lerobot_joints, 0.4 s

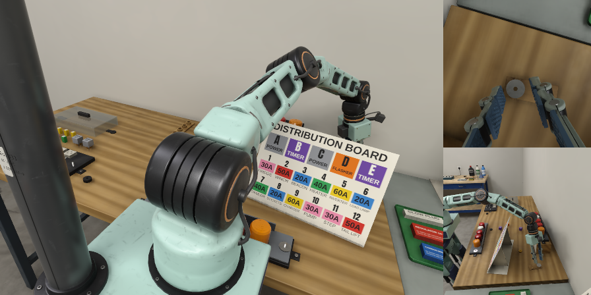R joints 5 74 -39 44 30 55 29, 725 -299 73, 17 -28 -94, -84 -54 1, 38. Torso joints 435. Base. Camera -225 -112 558, 82 28 -49, 36 -93 8
{"j1.pos": 5.3, "j2.pos": 74.0, "j3.pos": -39.3, "j4.pos": 43.8, "j5.pos": 29.7, "j6.pos": 54.7, "j7.pos": 29.0, "grip.pos": 27, "t1.pos": 434.6, "forward.pos": 0.0, "left.pos": 0.0, "turn_left.pos": 0.0}

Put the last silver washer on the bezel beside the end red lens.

{"j1.pos": 5.5, "j2.pos": 76.2, "j3.pos": -38.6, "j4.pos": 43.1, "j5.pos": 29.8, "j6.pos": 52.4, "j7.pos": 29.1, "grip.pos": 27, "t1.pos": 434.6, "forward.pos": 0.0, "left.pos": 0.0, "turn_left.pos": 0.0}
